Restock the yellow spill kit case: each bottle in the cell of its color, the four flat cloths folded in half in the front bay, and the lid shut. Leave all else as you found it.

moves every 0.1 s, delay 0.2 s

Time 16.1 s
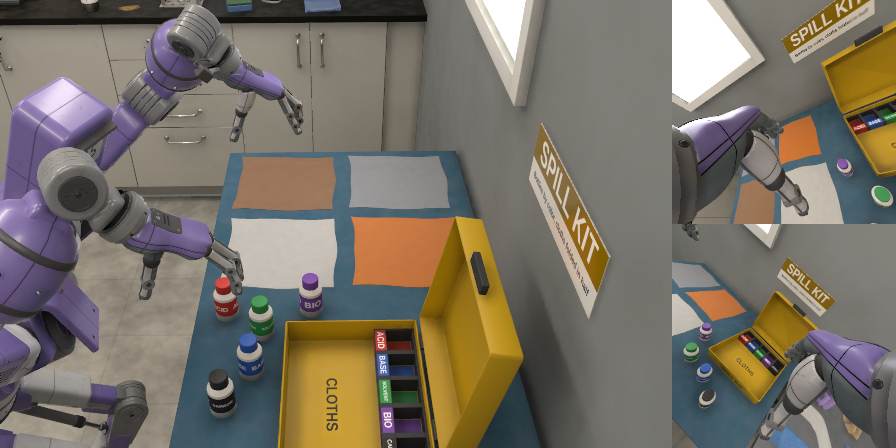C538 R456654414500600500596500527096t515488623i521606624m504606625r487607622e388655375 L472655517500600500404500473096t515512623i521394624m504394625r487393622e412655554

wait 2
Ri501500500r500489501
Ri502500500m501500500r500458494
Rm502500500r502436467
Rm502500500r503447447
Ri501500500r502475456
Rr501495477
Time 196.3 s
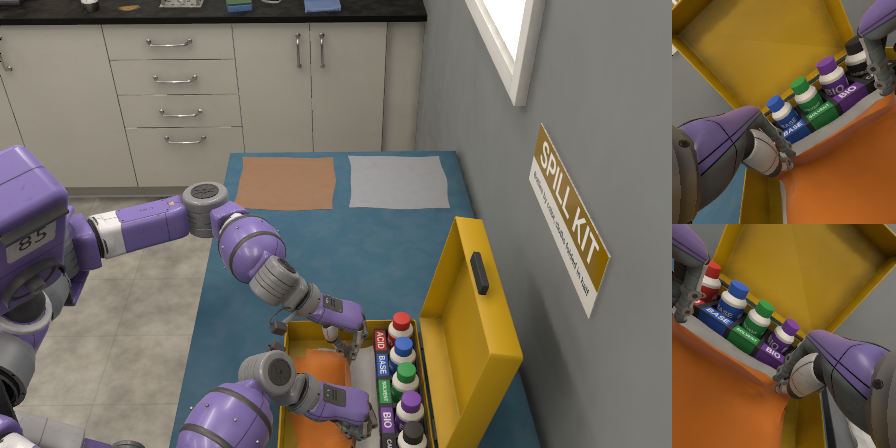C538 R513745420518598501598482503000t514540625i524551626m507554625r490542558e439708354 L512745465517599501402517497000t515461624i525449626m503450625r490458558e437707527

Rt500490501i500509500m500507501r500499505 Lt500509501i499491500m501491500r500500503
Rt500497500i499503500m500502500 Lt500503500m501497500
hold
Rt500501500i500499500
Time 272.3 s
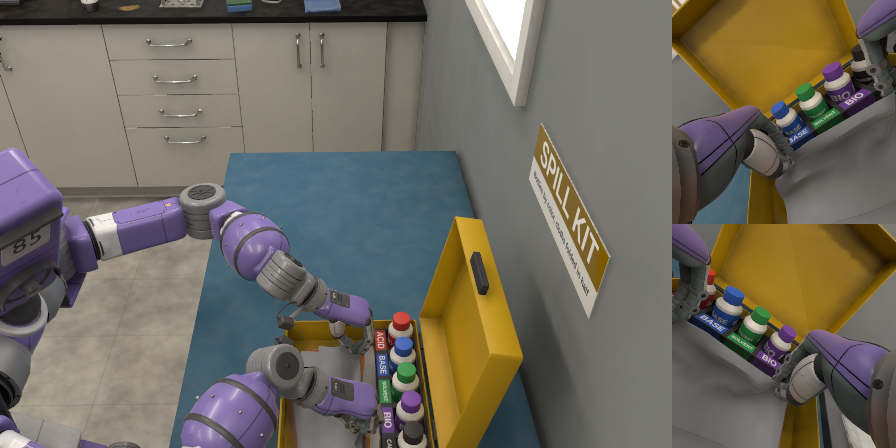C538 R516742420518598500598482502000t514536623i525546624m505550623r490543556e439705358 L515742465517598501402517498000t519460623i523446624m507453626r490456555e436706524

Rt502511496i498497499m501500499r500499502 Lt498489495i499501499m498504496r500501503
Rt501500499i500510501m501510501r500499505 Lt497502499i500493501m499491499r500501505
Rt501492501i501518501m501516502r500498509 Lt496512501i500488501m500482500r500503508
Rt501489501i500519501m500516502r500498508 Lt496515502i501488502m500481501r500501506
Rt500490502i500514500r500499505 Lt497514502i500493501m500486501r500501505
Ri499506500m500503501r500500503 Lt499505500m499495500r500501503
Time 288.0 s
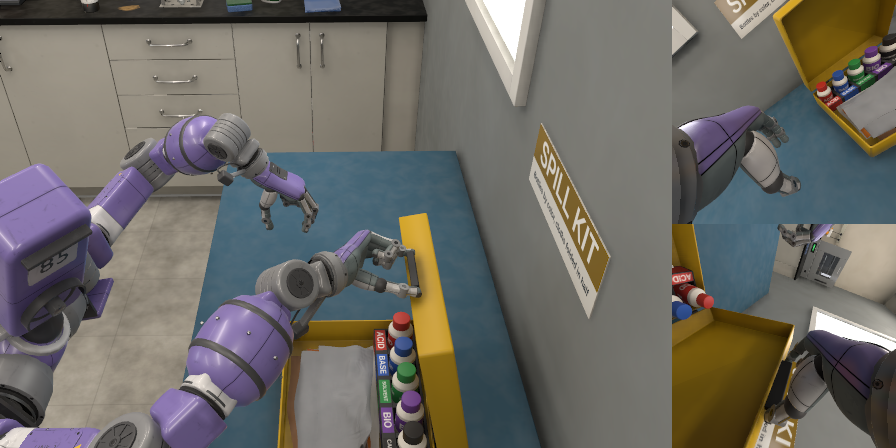C538 R533674443596528502498500600051t515502624i515591626m506545562r490542556e448673357 L480707515500600500400500498056t515489624i523418626m506417625r490460566e403697553

R479506500500500503500e498504491
R479507500500500503500e500508492
R479508500500500504500e500508492
R479509500e498504492
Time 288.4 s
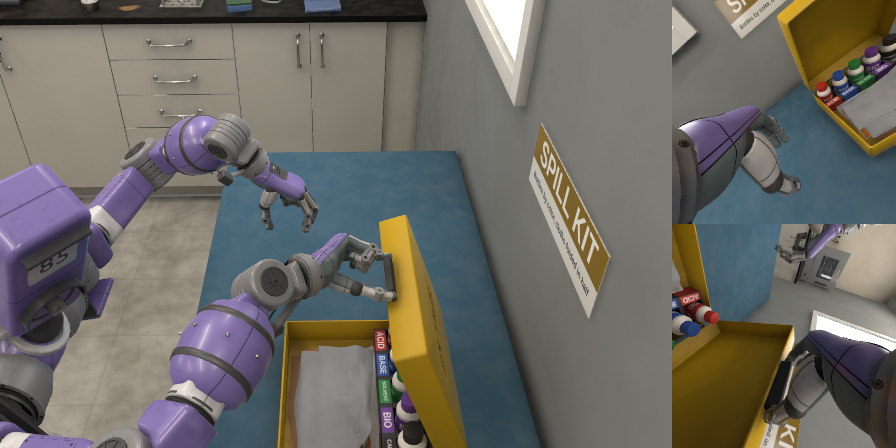C538 R524676443595531502498499600051t515502624i515591626m506545562r490542556e447674353 L480707515500600500400500498056t515489624i523418626m506417625r490460566e403697553

R480509500499500503500
R480510500499500503500
R481510500500500504500
R483510500
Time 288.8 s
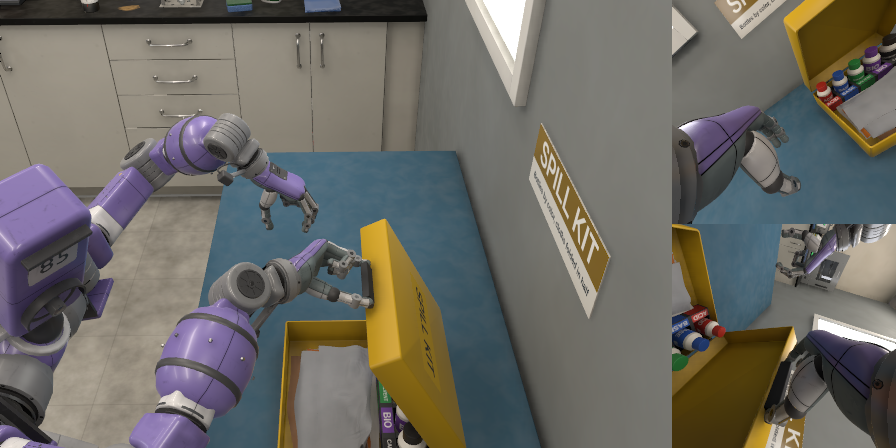C538 R515680443594535502498500600051t515502624i515591626m506545562r490542556e446676350 L480707515500600500400500498056t515489624i523418626m506417625r490460566e403697553

R485509500500500503500
R489507500
R493506500
R496503500t502526498i501476499r500501500
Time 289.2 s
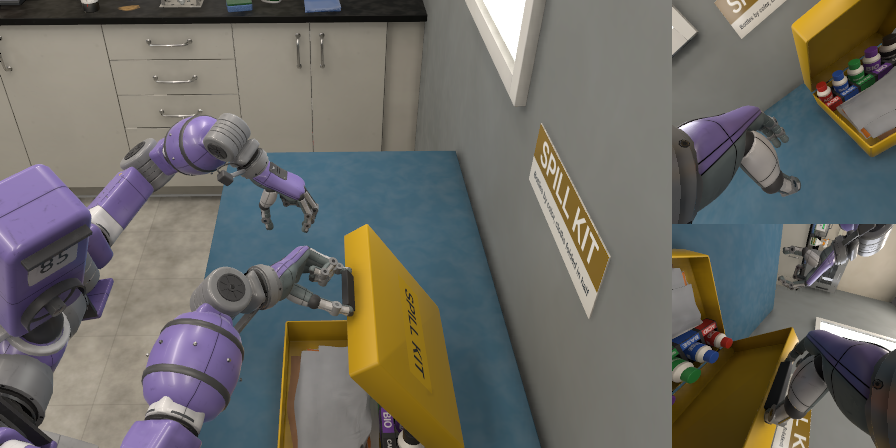C538 R508684443592539502498499600051t515502624i515591626m506545562r490542556e446677347 L480707515500600500400500498056t515489624i523418626m506417625r490460566e403697553

hold
hold
R499503501499499501500
R496505501499499502500
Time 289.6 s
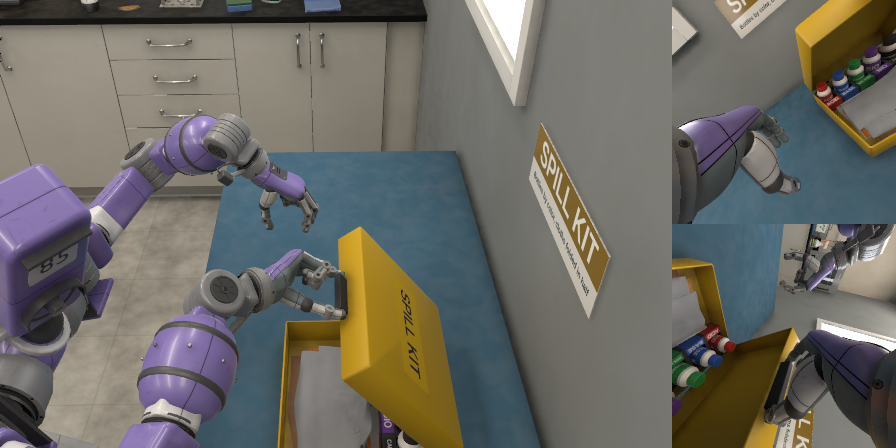C538 R506685443592539502498499600051t515502624i515591626m506545562r490543556e445677347 L480707515500600500400500498056t515489624i523418626m506417625r490460566e403697553

R492508500
R490511500500500502500
R487513500500500503500
R486514500e498500497
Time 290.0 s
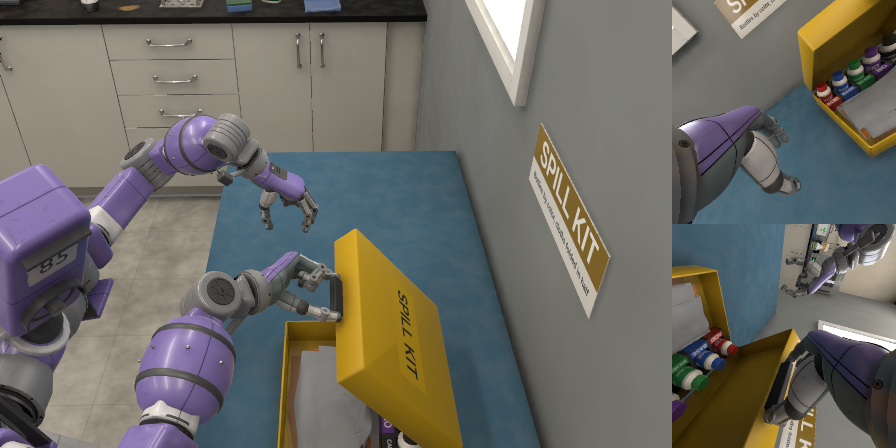C538 R503687443591541503497500600051t515502624i514591625m506545562r490543556e445677346 L480707515500600500400500498056t515489624i523418626m506417625r490460566e403697553

R486516500499500503500
R486516500499500503500
R487517500500500504500
R488517500500500504500
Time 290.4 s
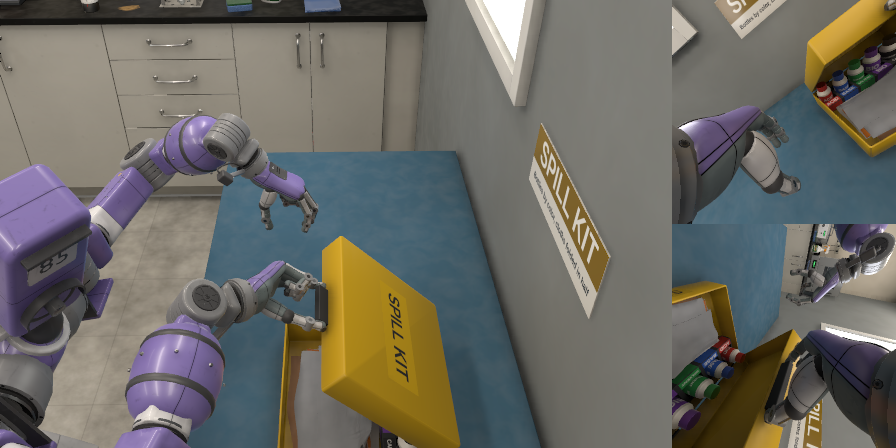C538 R497692442590544502497501600051t515502624i514591625m506545562r490543556e445678345 L480707515500600500400500498056t515489624i523418626m506417625r490460566e403697553

R488518500
R488518500500500503500
R489518500500501503500
R490518500500501503500
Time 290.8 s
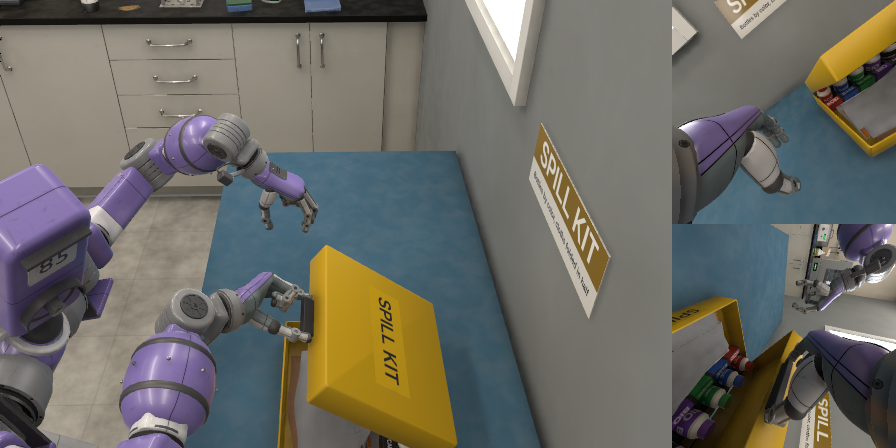C538 R491699442588547503497500600051t515502624i514591625m506545562r490543556e445680343 L480707515500600500400500498056t515489624i523418626m506417625r490460566e403697553

R490519500499500503500
R491520500500500503500
R491520500500500503500
R492520500500500503500e502507500
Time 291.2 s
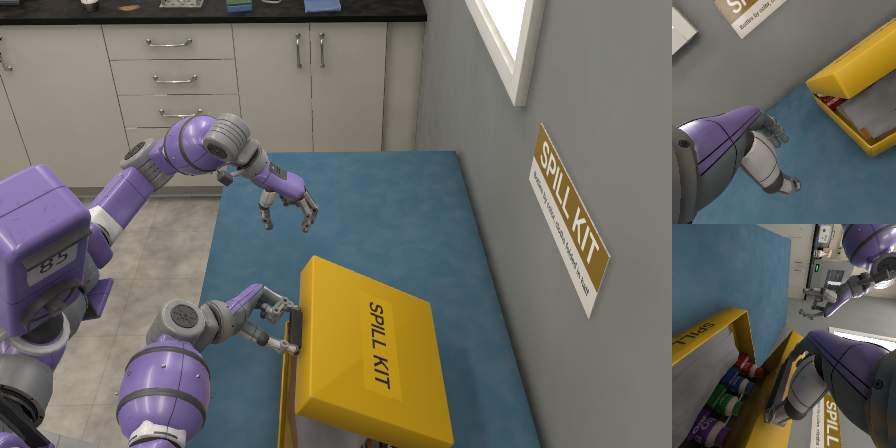C538 R486706442586550502497501600051t516502624i514591625m506545562r490543556e445683343 L480707515500600500400500498056t515489624i523418626m506417625r490460566e403697553

R493520500499500503500e502506500
R494521500500500503500e502508499
R494521500500501503500t500526499
R495521499500501503500
